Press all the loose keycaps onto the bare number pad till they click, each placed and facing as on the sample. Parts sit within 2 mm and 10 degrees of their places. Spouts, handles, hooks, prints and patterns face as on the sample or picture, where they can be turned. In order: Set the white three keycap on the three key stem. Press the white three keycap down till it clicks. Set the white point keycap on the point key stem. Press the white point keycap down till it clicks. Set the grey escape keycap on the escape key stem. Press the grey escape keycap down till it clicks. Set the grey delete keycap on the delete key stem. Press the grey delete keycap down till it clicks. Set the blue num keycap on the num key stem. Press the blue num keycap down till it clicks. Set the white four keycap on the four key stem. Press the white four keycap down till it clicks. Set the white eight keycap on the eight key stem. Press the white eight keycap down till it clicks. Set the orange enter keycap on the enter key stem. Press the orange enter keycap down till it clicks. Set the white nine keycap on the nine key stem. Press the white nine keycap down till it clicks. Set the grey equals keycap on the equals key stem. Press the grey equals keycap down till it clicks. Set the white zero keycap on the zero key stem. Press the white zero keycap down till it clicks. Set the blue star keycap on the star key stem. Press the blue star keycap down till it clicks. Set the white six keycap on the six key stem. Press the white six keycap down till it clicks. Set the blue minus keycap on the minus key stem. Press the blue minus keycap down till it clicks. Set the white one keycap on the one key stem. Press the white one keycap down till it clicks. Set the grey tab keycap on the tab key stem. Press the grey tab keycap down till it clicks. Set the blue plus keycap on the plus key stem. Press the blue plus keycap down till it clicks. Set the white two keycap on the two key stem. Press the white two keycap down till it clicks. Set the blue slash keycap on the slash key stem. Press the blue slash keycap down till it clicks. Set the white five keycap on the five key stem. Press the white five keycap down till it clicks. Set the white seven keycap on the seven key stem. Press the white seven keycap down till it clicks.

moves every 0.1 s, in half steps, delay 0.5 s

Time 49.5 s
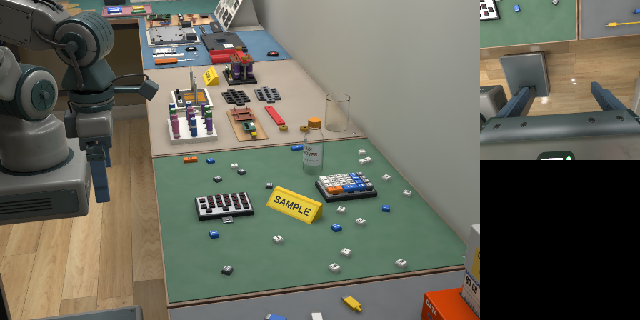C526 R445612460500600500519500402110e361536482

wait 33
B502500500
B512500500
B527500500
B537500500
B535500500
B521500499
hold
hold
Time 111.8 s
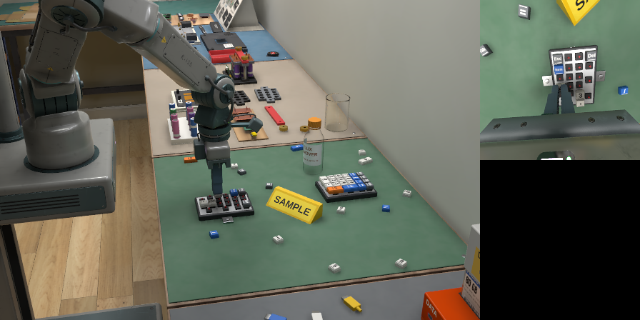C526 R487657532501600500518500402004e437541487

R511478502502502499500
R524480502500504497526
R553490501501508494500
R580496501501512492500
R605498504501516487500
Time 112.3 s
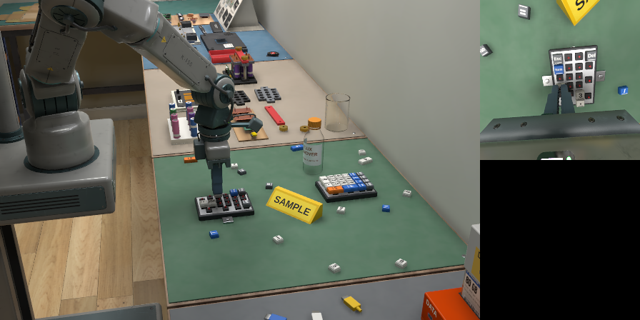C526 R487657532501600500518499402004e436541487

R624498506501518484500
R634500506500518483500
R635500505500520483500
R635498505499520481500
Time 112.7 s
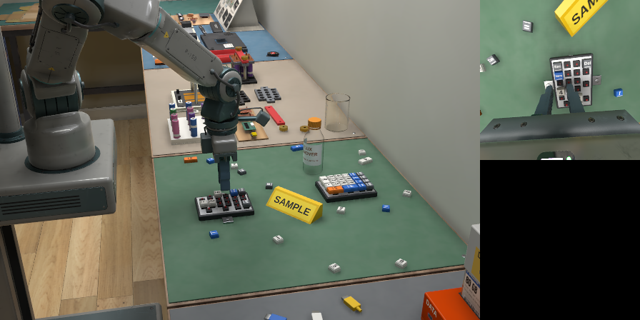C526 R493653532502600500514500401030e437541488

R635498505499520481500
R635498505497520482500
R635498505497520482500
R634498506497520482500
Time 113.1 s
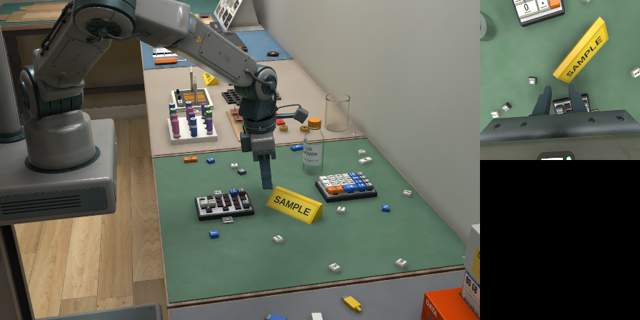C526 R514653533510599501504500400030e449547490

R635498505497520482500
R634498506495520484500
R626502506494518485500
R604514506494516485500
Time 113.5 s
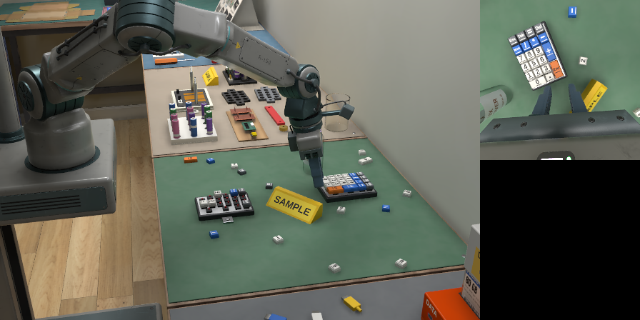C526 R542652534522597498489500401030e463556497

R577528503496512488500
R549528499497506492500
R527520500498504494500
R510510500
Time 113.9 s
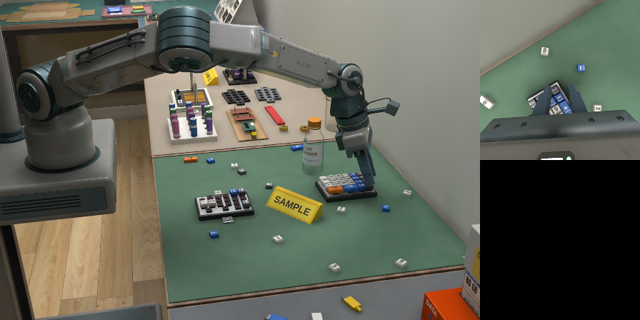C526 R574652535533594491472500404030e478568509

hold
hold
hold
R502508499500498500500
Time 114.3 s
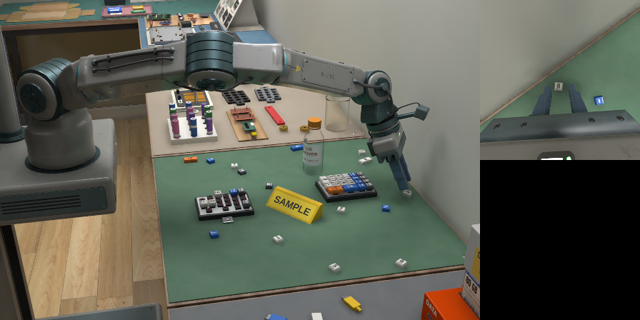C526 R591657536538591485464500407030e487581520

R503516498
R503518498500498500500
R502510499
R500506500
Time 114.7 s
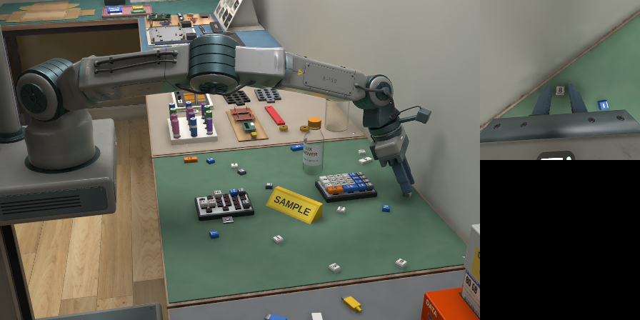C526 R592658536540590484463500407030e487582521

R500502500500500500482
hold
R498500501
hold
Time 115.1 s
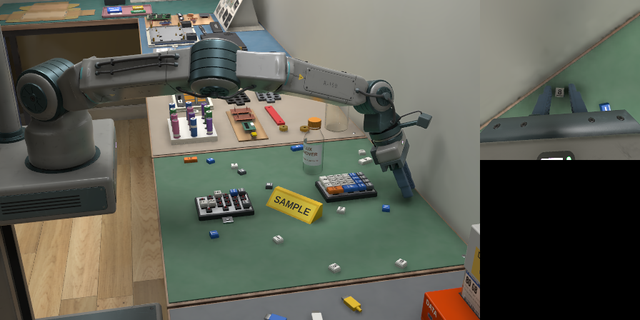C526 R593661536540590485464500407030e488584521

R500498500500500500495
R500490500
R498478501
R489466498500498500500
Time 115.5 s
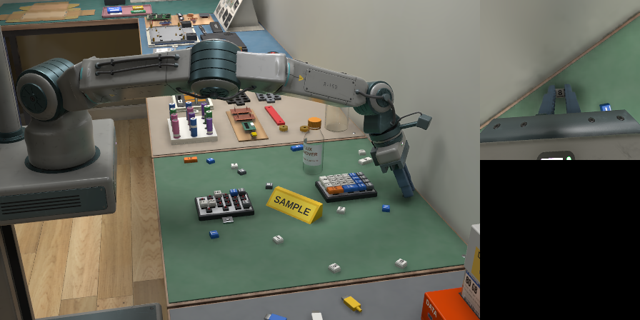C526 R593661536540590485464500407016e488585521

R476460498500496500500
R452466496500492500500e468436464
R425478493501488502500e456428448
R398488490501486502500e440436422
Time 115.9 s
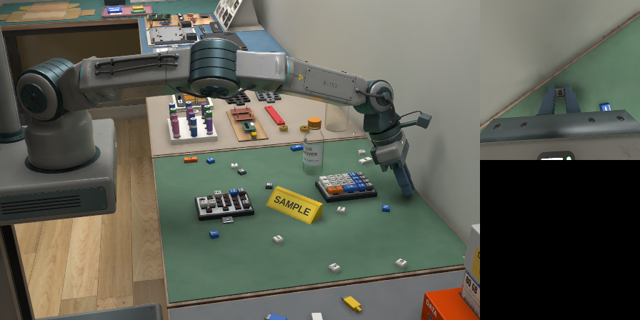C526 R593660536540590485464500407016e488584521

R381494491501482502500
R374496491501480502500
R372498492501480502500
R372500492501482502500
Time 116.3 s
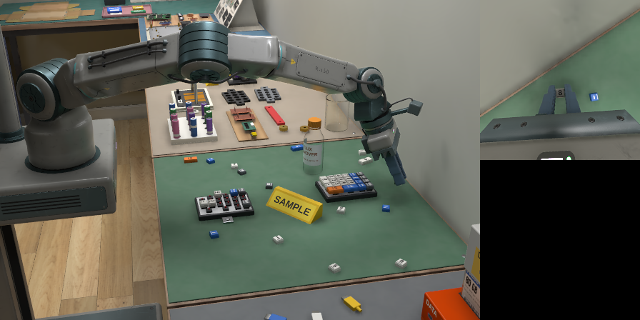C526 R588654536541590486468500405016e484575517

R371500491501480502500
R372500492501480502500
R374500491501480502500
R374500491500480500500e419446485
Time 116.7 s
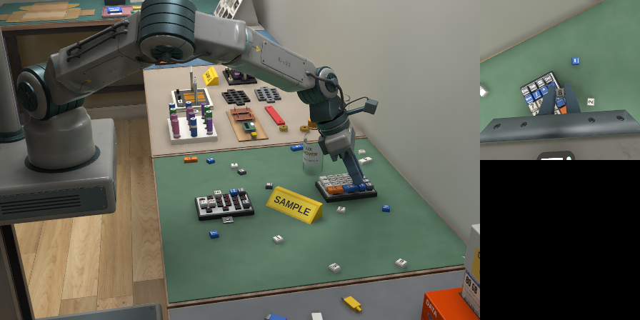C526 R561652533542590492481500402016e469560502

R372500492500480500500e418448491
R375500493501482502500e418456491
R385500493501482502500e420468489
R405506496501484502500e433482487
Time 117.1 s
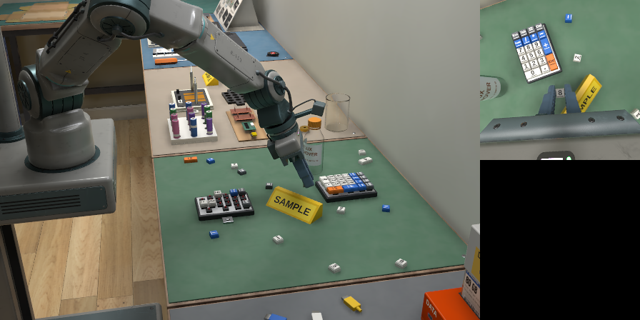C526 R534652531543590498495500400016e452547493

R428512496500488500500e453496483
R456514498500494500500e474506482
R479510498500496500500e489510486
R493506500
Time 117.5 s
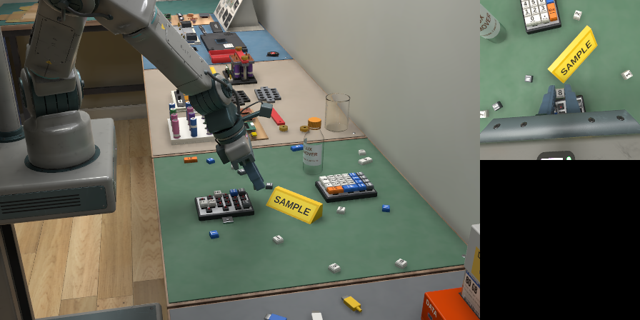C526 R510652530543590503508500400016e435536491

hold
hold
hold
R503500498500502500500
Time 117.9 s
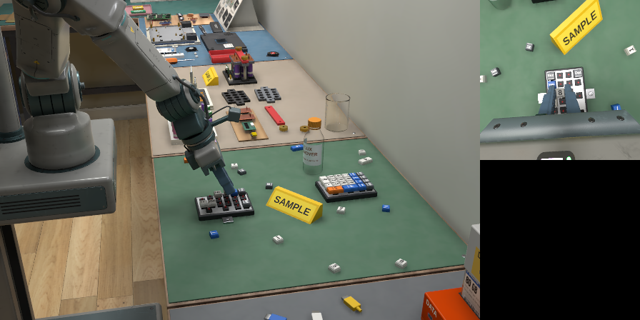C526 R494654528542590507517500401016e424535487

R506500495
R505506496500502500500
R502510499
R500510500
R500508500
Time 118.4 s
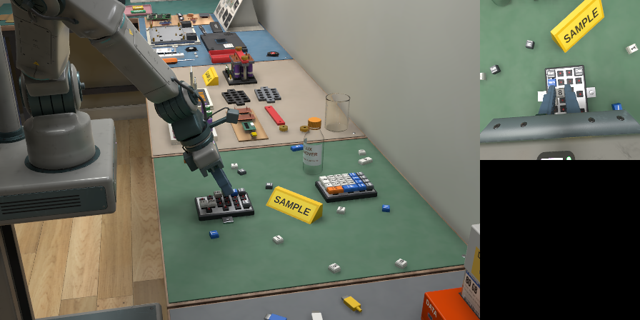C526 R493654528542590507517500402016e424536486

R500506500
hold
hold
hold
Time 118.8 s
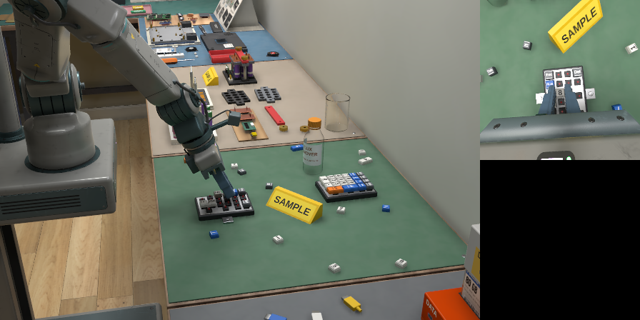C526 R494656528542590507516500401016e424537485

R500500500500500500510
R500500500500500500505
hold
hold
hold
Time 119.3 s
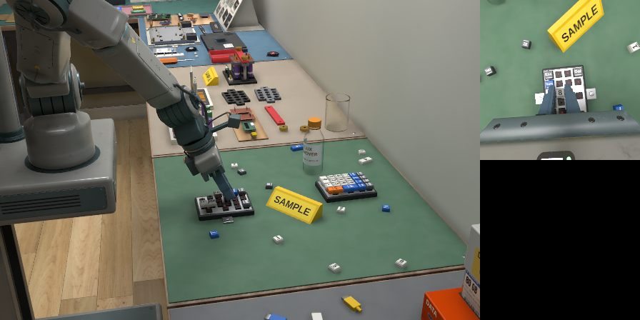C526 R494657528542590507516500401016e425539483

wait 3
R500492500
R500486500
R500486500
R498492501500500503486
R493496500498500514500
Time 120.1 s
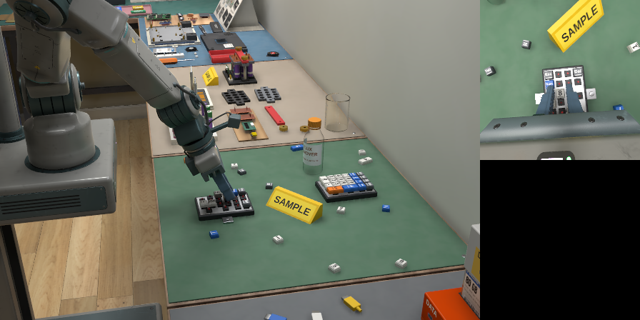C526 R494657528542590507516500401021e425539483

R490500500495500526500e527466550
R493502500495500534500e530494520
R494506499496500538500
R498506501494500539500
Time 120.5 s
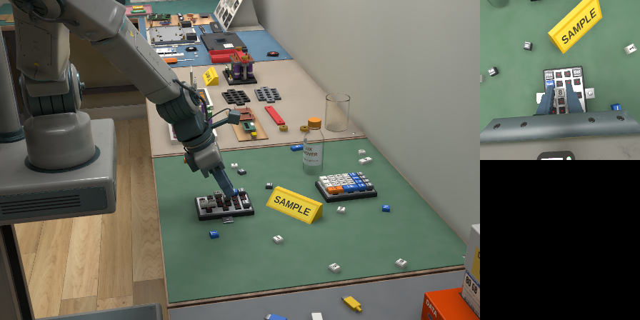C526 R494654528542591507516500401021e424536485

R500506503494500539500
R498506501497500530500
R498506501498500514500
R498510501
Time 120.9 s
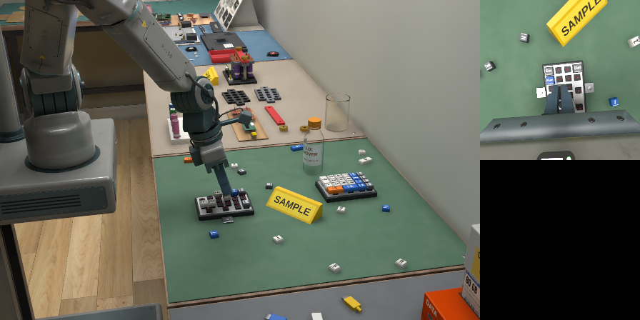C526 R492655528524597504516500401003e428532492

R500514500
R500524500
R500538500
R500540500
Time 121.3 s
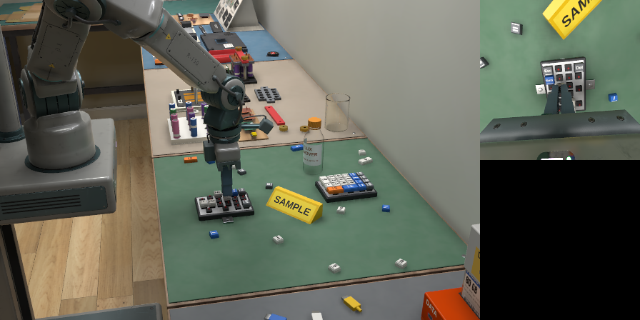C526 R492656528500600501516501401003e437539489

hold
hold
R500510500
R498486501
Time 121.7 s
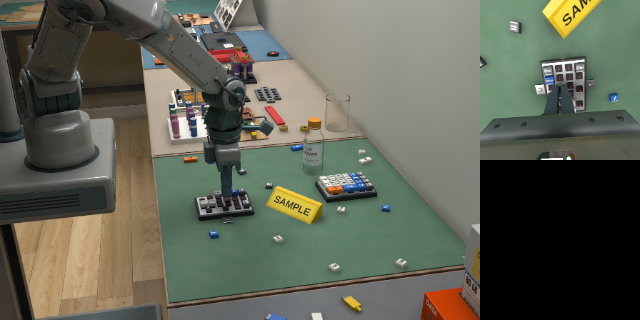C526 R492657528500600499516499401004e439540489

R494478509
R489480523502500499524
R480492547
R469496570
R460496594
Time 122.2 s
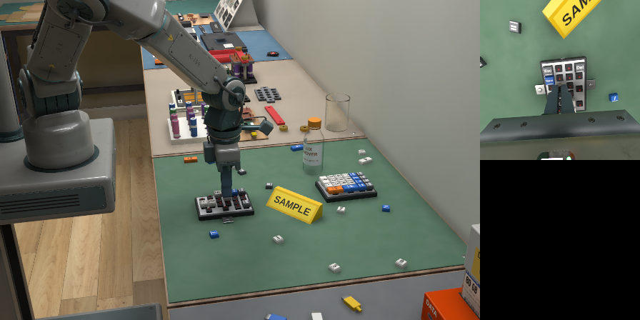C526 R492657528500600499516499401004e438540489

R452498610500502500500
R449500620
R449500620
R450500614
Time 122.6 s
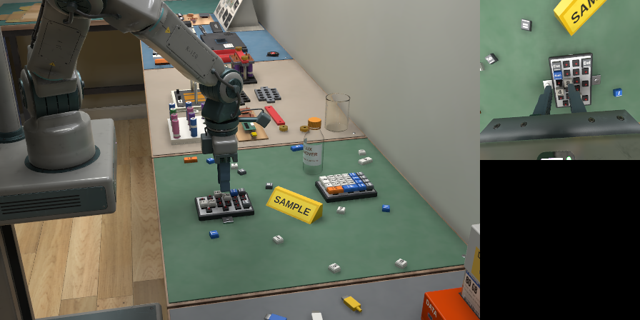C526 R490653533500600500516501401027e437537492

R452502607500502500500
R459516590
R469532570
R482532543
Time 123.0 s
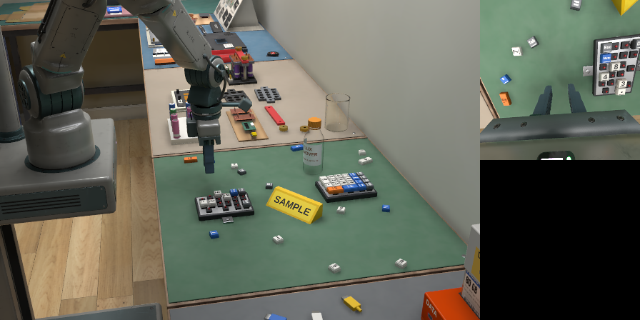C526 R481653552500600500515500401027e444531505

R491522522
hold
R498502501
hold
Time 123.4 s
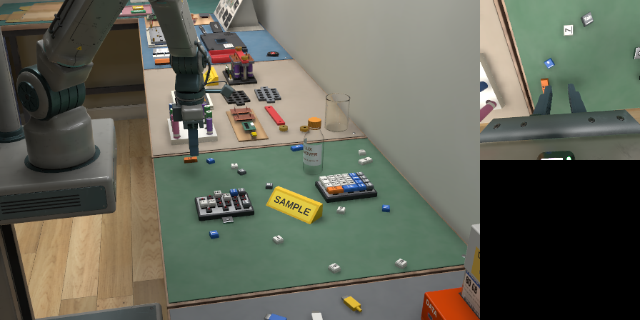C526 R470654578501600500514499401027e454529522

hold
R502510499500498500500
R503520498e520520497
R503518498e522524489
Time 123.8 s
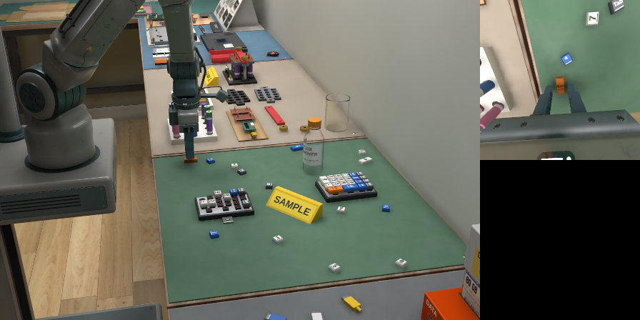C526 R467659585500600500514500401027e460532529

R502512499e516520488
hold
R500502500500500500484
hold
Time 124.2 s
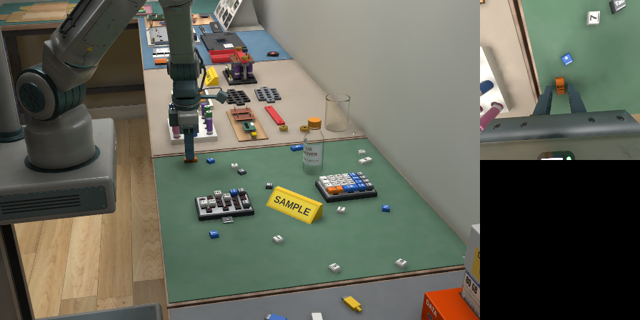C526 R467660585500600500515500401027e461533529

hold
hold
hold
R500490500500500500495
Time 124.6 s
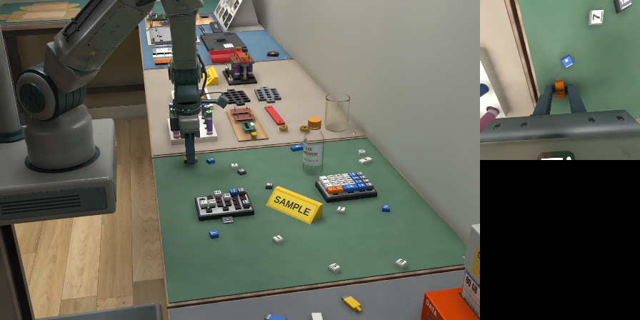C526 R467663584500600500515500401027e464537527

R500478497
R502466489
R503462478
R510468456
R517476433500498500500
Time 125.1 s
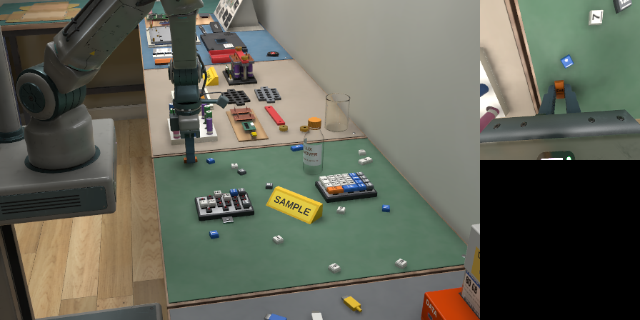C526 R467663584500600500515500401016e464537527

R522486409
R525494392
R525498385
R525500385
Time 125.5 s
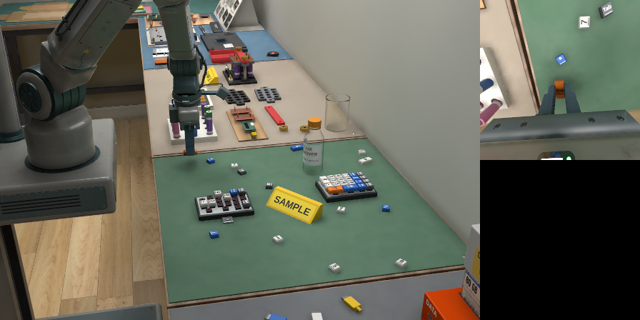C526 R468655581500600500515500401016e458533523

R526500387
R527500385498498501500
R526500387
R523502393
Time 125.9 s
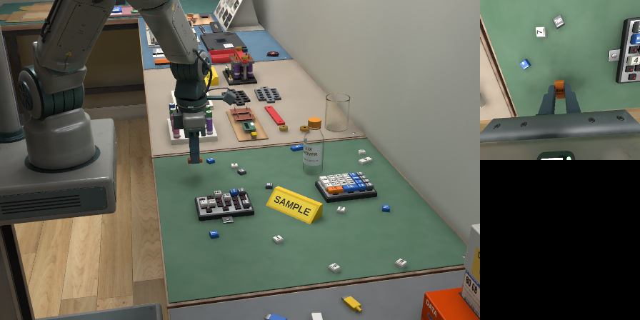C526 R472653564500600501516501401016e446531508

R519506411
R516512434
R510512460
R506508481
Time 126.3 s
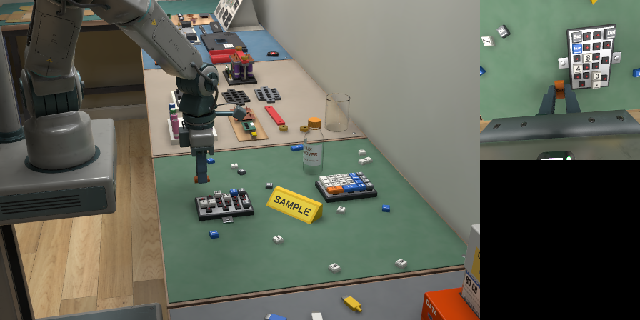C526 R479653536500600500517500401016e433534493

hold
hold
R500500500
hold
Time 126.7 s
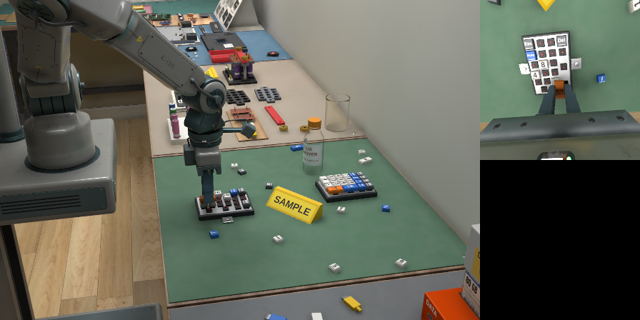C526 R483654518500600500517500401016e425538484

R500500500502498499500
R500502500
R498504501500496500500
R498506501
R500506500
R500504500
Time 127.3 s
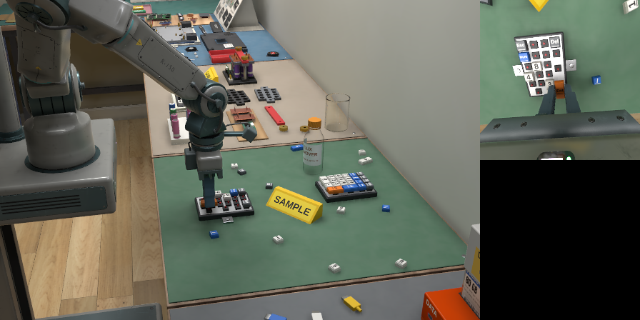C526 R483655517500600500517500401016e425539483

R500502500
hold
hold
R500500500500500500510
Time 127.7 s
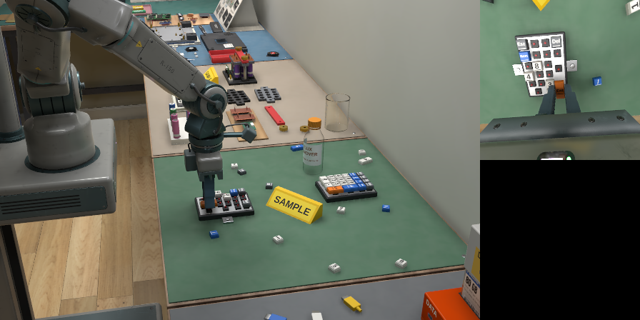C526 R483656517500600500519500402016e425540482

R500500500500500500505
hold
hold
hold
hold
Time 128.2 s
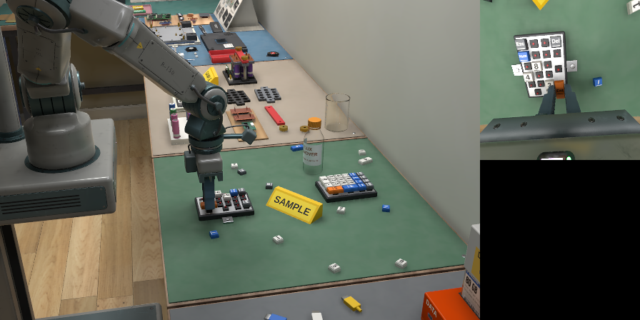C526 R483657517500600500519500402016e426540482

R500496500
R500490500500500500486
hold
hold
hold
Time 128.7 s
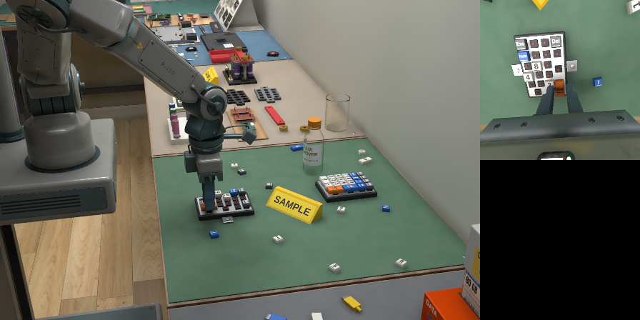C526 R483657517500600500519500402021e426540482

hold
R500508500
R500518500
R500526500
